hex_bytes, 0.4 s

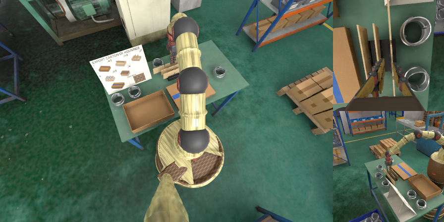R 49 871 848, 0 100 -2, -39 2 92, 22. Base. Camera 1018, 0 92 39, 100 0 0

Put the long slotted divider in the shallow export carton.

80E8268037F88007DBD4E800800800
